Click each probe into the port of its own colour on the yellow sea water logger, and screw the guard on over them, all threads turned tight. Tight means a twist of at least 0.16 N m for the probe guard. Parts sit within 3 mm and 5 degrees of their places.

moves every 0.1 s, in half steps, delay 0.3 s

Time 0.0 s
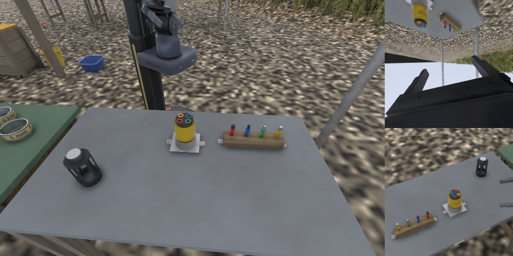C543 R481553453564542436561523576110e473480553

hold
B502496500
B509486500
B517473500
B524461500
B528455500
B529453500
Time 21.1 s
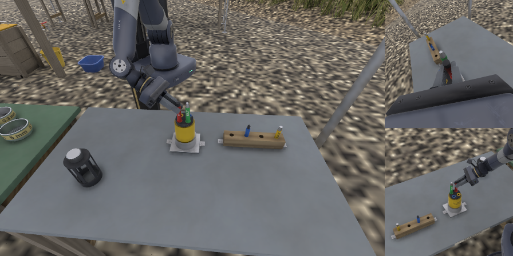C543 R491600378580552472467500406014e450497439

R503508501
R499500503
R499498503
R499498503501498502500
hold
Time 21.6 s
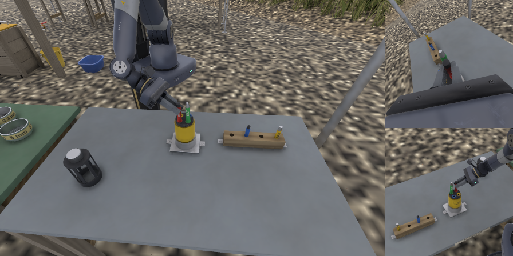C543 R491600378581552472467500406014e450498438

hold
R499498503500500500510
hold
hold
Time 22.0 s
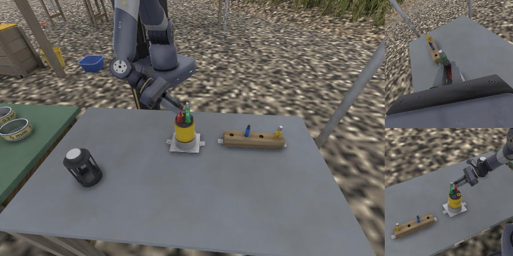C543 R491600378580553473468500405014e451498438

hold
R498494501
R487476506
R474456512
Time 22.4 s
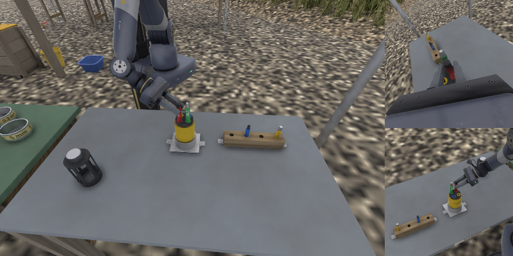C543 R491600378580553472468500405024e450498438

R462432515500502500500
R457420518
R471430521500502500500
R491450520500504500500
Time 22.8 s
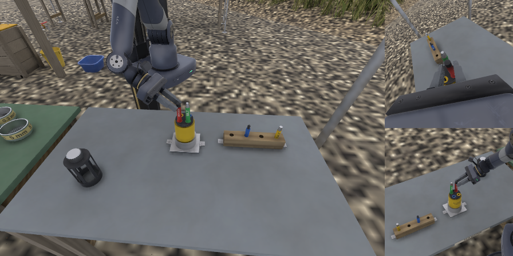C543 R488595379580553472468500405024e450495442

R525484517500506500500
R556514517500506500500
R580538518500508500500
R592548518500510500500
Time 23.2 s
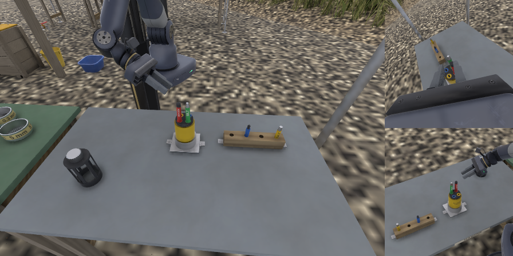C543 R482581383580553470465500406024e449487455

R594554519500510500500
R594554519500510500500
R594554519500510500500
R596556518500510500500
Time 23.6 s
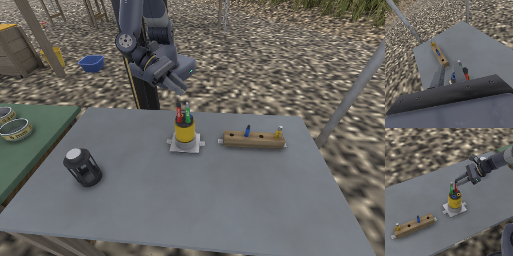C543 R497587386578553466460500409024e456487455

R593556517500510500500
R592556515500510500500
R590558505499510498500
R588564494499510498500
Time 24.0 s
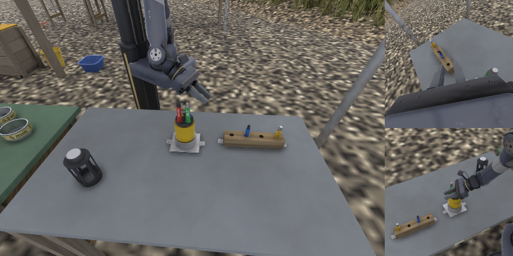C543 R517599390575553460453500412024e468491448

R579568483500508500500
R571566474500506500500
R552552474
R534536479499504498500
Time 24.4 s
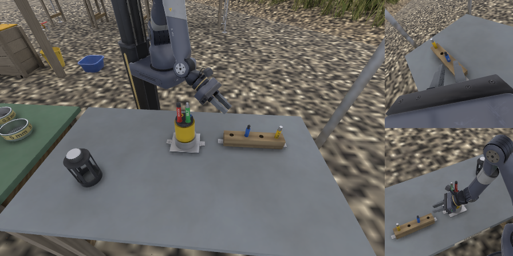C543 R537612391571553455446500416024e485500440

R516518488
R503504498500500500500
hold
hold
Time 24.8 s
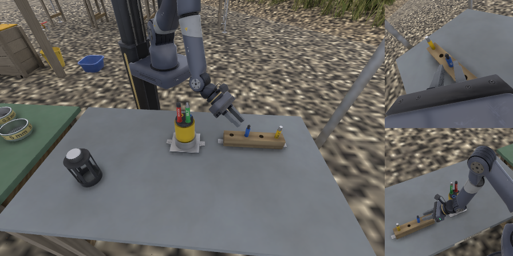C543 R549625386570553452444500417024e496512433

hold
hold
R497498499
hold
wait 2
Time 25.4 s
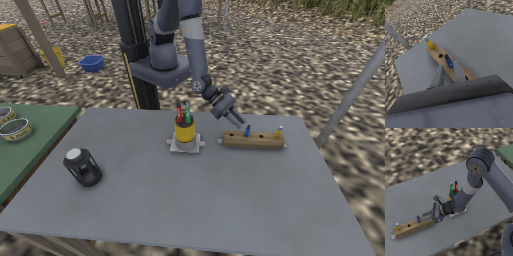C543 R550625386570553452444500417024e497513433

R514510491500500500504
R527522483
R532524480
R527518483
R515510490
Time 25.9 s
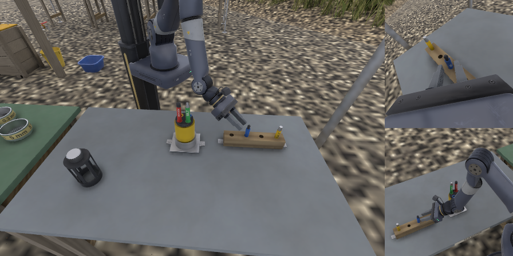C543 R552627384570553452444500417028e497513432

hold
hold
R498498501500500500471
hold
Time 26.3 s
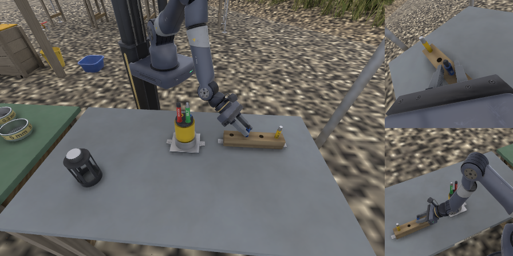C543 R557630381570553452444500417028e501519431

hold
hold
hold
hold
R498494501
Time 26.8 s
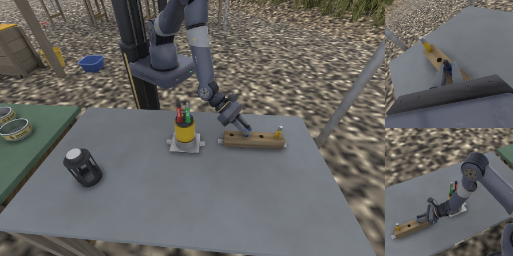C543 R556630381570553452444500417015e501519431

R498474501499502498500
R498450501499506498500
R496426500500522500500
R490412499500538500500
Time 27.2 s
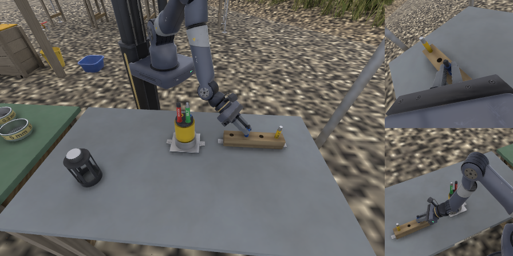C543 R556630381570553452443500418015e501518431

R473424505500548500500
R454442510500552500500
R442456513500554500500
R433464514500554500500
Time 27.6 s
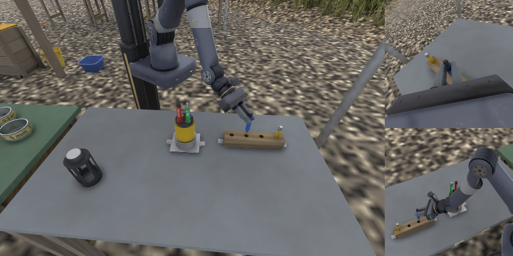C543 R555614381559553439428500430015e500507441

R427466515500556500500
R424466515500558500500
R426468514500558500500
R424468515500558500500
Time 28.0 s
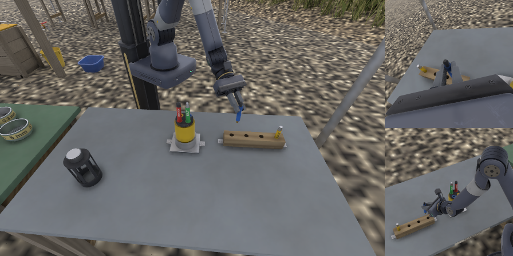C543 R542605384531553421407500463015e499497454

R424466515500556500500
R427466515500556500500
R426468514500558500500
R423470513498558501500
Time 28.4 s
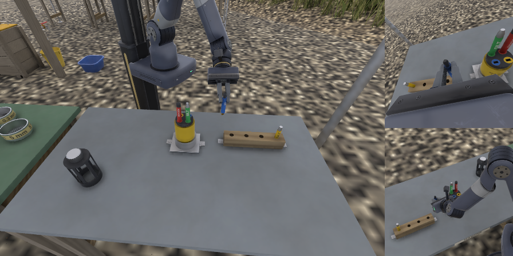C543 R527598387497553415400500504015e498492462

R417476503499550503500
R413488489501540502500
R428502476500524500500
R455512474
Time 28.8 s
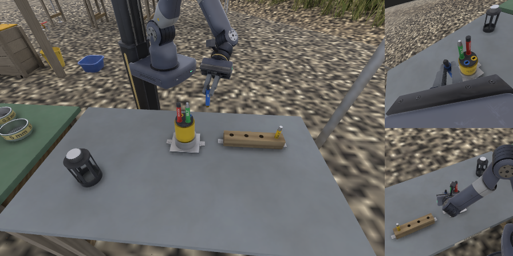C543 R511591390464553424410500543015e496490465

R478510483
hold
hold
hold
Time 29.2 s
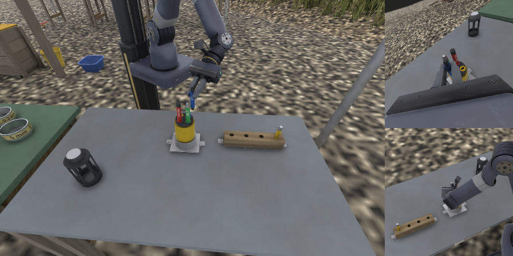C543 R498592386453553430417500556015e493490461

hold
R490510495
R480518491
R484520493
R493516497
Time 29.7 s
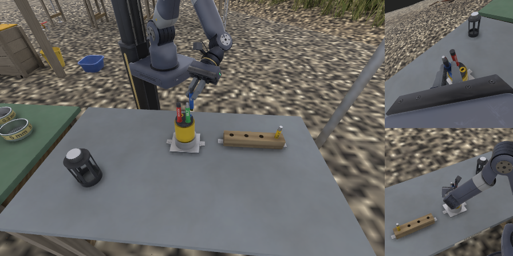C543 R498592386453553430417500556015e493491461

R500514500
R500512500
R498508501
hold
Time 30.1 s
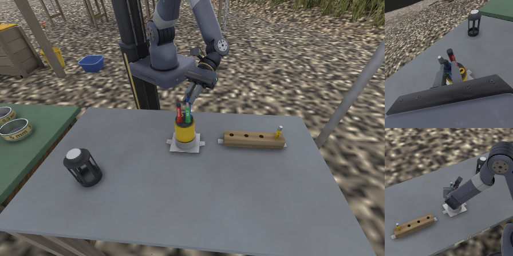C543 R495596384453553430417500556015e494492457

hold
R500508500
R499518498
R498522497
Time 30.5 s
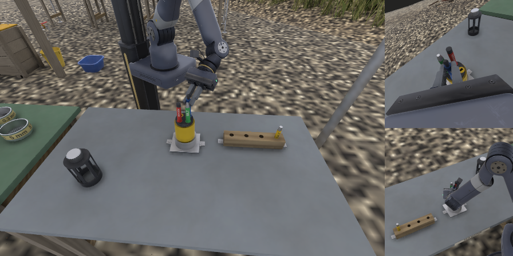C543 R495598384453553430417500556015e495493456

R496524493
R496520493
hold
hold
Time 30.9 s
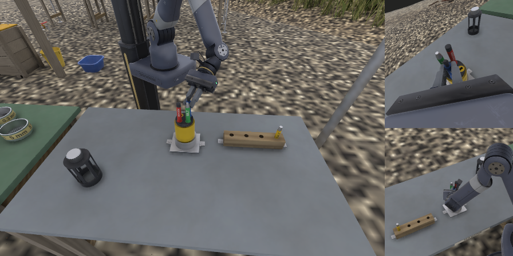C543 R495600384453553430417500556015e496495455

R498508497
R500500500
R500498500
hold
hold
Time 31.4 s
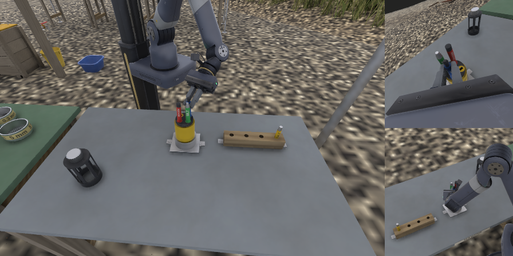C543 R495600384452552429417500556015e497495455

hold
R500498500500500500510
hold
hold
hold
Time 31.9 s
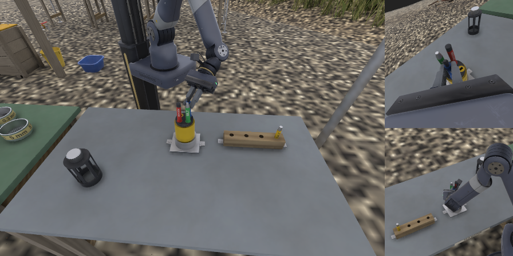C543 R495600384453553430417500556015e496495455

R500498504
R509486518
R521474534
R538468545500498500500
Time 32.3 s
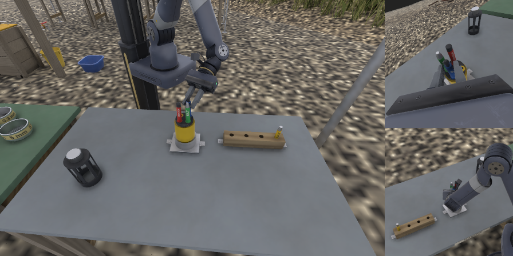C543 R496600384452553430417500556025e496495455

R551470548500494500500
R570492532500486500500
R585516511500480500500
R596534494500474500500
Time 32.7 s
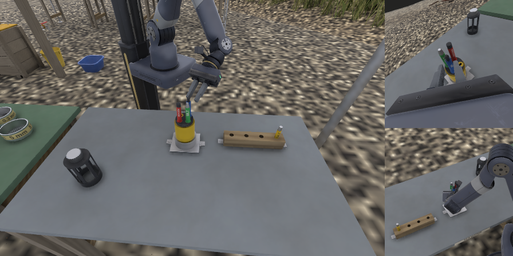C543 R500596390453553429417500555025e496492461

R597540489500470500500
R599542488500468500500
R601542488501468497500
R601540488501468497500
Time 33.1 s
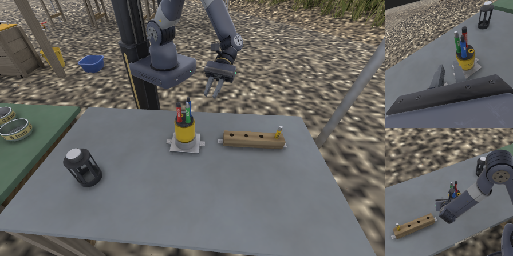C543 R518598394463553423410500543025e504494464

R600540489500468500500
R600542489500468500500
R601542488500466500500
R601540488499466498500
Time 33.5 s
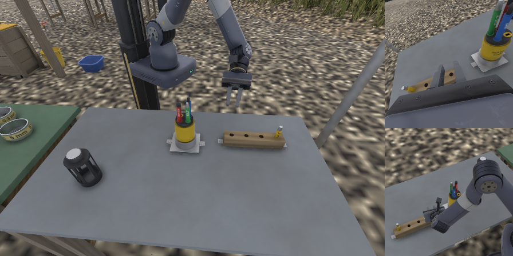C543 R540607391482553417402500521025e514503462

R599540488499470498500
R594540488502474499500
R588536490502480499500
R568526492499488498500
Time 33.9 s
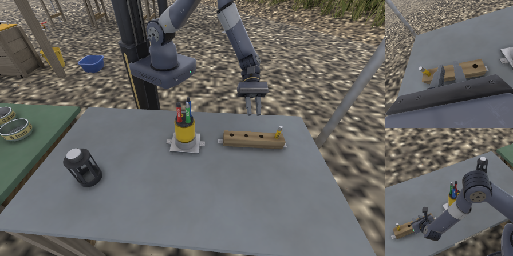C543 R562616389502553415400499497025e523512459

R546518495499494498500
R521508496
hold
hold
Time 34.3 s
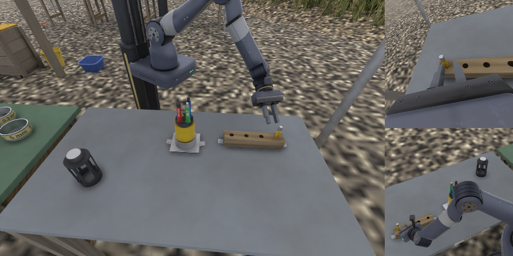C543 R581624387514553416402500483025e530523458

hold
hold
R498508482500500500503
R499520465
R501524460
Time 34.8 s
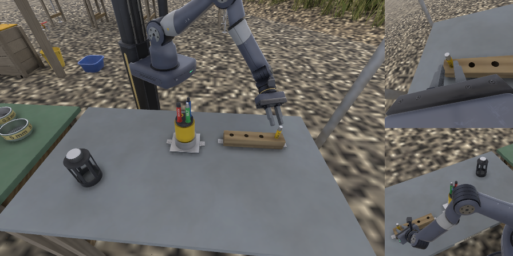C543 R584625386516553417402500482025e531525457

R503518467
R502510480
hold
hold
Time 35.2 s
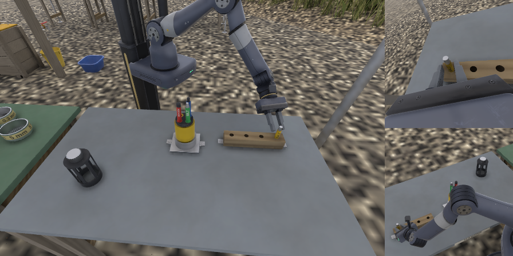C543 R585629380515553417402500482028e532530454

hold
R498498501500500500472
hold
hold
hold
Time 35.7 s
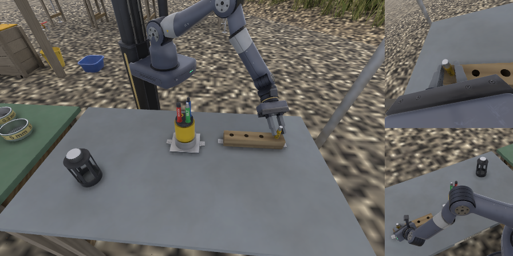C543 R585630378516553417402500482028e532532452

hold
hold
R498486501
R498462501
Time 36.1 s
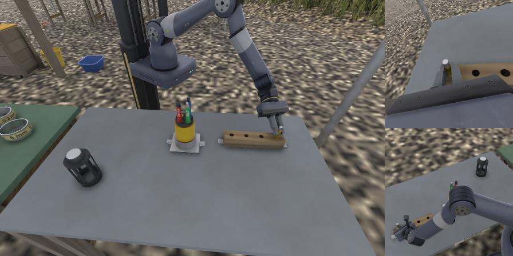C543 R585630378515553417402500482014e532532452

R496434500
R491414501
R470414505
R440434510
R414454514
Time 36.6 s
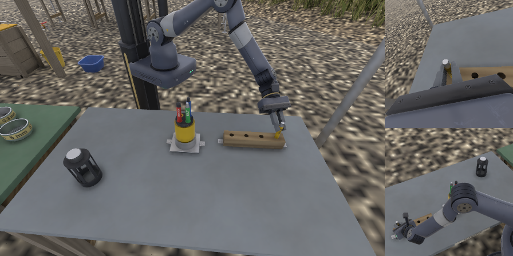C543 R585623378516553417402500482014e530526453

R400464518
R397470520500500500500
R396472518
R393472518
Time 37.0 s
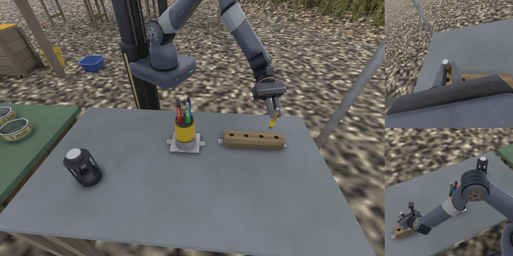C543 R573609380516553417402500481014e520511457

R395472517
R396472518
R396472518
R396472518
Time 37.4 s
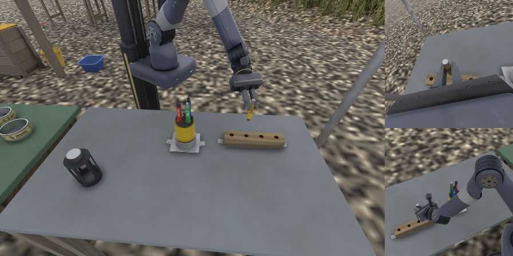C543 R551602384516553417402500481014e507499459

R395470517
R396470518
R394472519500500500500
R393472518
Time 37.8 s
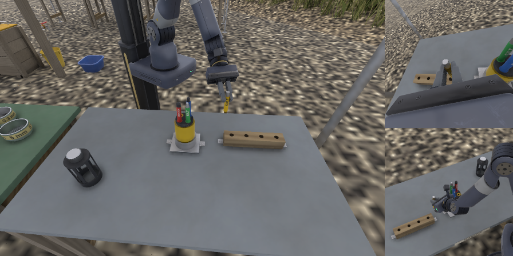C543 R529596388516553417402500481014e493489463

R396474516
R405480507
R416490494499500503500
R438504477
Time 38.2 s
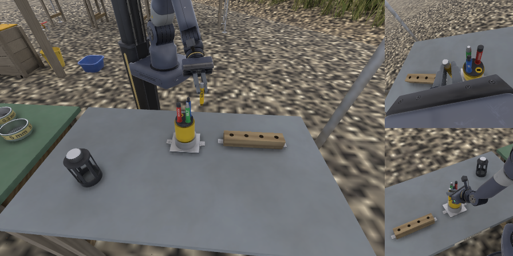C543 R506590392517553417402501481014e477482470

R469516465
R491516468
hold
hold
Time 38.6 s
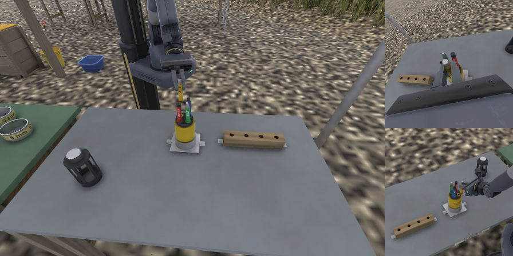C543 R488588391517553417402500480014e468480473

R501500502
hold
R503506493
R511514484
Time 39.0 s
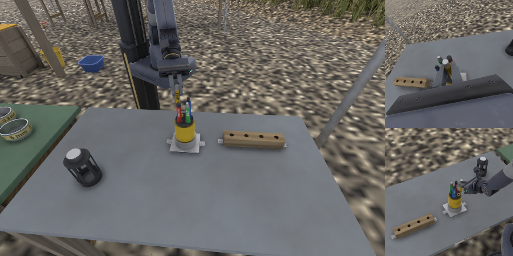C543 R487590387516553417402500481014e468482468

R512520481
R506522491
R500520500
R498514501
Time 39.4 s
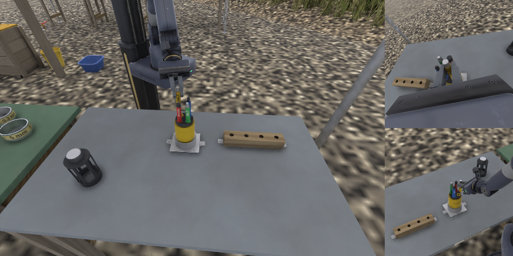C543 R488592385516553417402500481014e469483465

R498514501
R500512500
R500510500
R500504500
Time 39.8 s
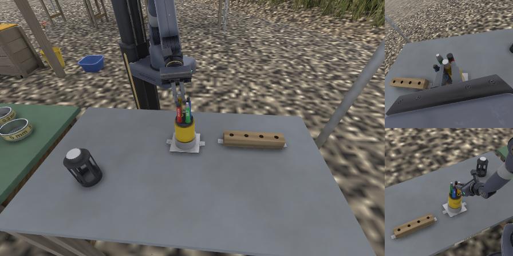C543 R489596384516553417402500481014e471485459

hold
hold
R500510500
R500520500
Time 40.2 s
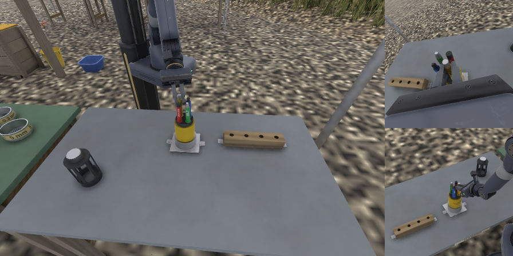C543 R489598384516553417402500481014e472486457

R501526497
R501526494
R501522494
hold
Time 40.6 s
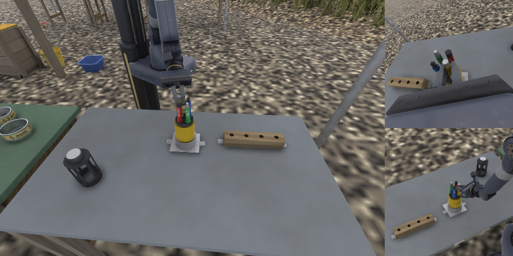C543 R489599384516552416402500481014e473487455

hold
R502510499
R501502502
R499500503
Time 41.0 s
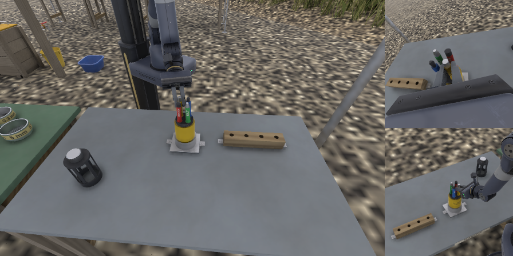C543 R489600384516551416402500481014e473488453

hold
hold
R499500503502500499510
R499500503502500499506
hold
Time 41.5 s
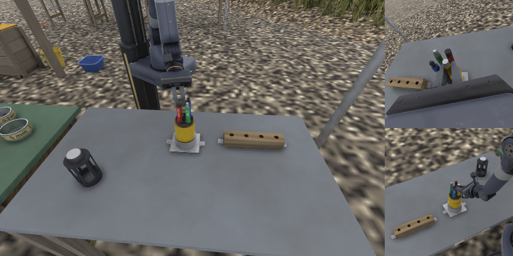C543 R489600384516552416402500481014e473488454

hold
R497492511
R494478532
R488466548501500502500
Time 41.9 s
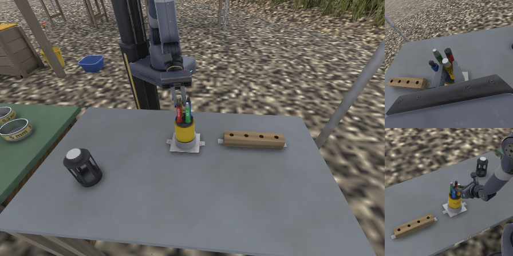C543 R489600384516553417402500481020e473488454

R478462552
R463472531505502504500
R444488493508508509500
R429502459517508515500
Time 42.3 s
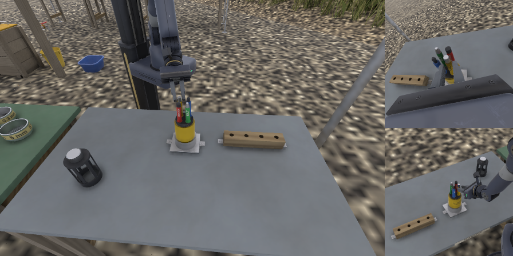C543 R488596390516553417402500481020e471484462

R418510441527504521500
R420510444530500521500
R442508461524498516500
R457506473519498512500
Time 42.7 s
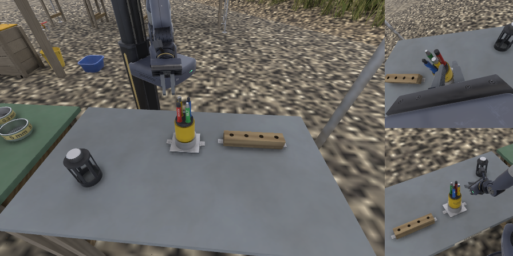C543 R477593390510559420401495484020e465481470

R459506476516498511500
R463506476517496508500
R450506465524492511500
R430510452535486514500
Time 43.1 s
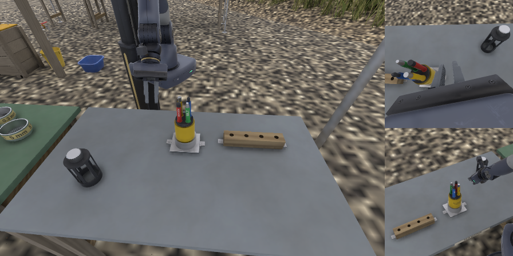C543 R464595381502574433403486481020e461482467

R414512443542482514500
R413512441545480512500
R411510440546476509500
R413510441544474506500
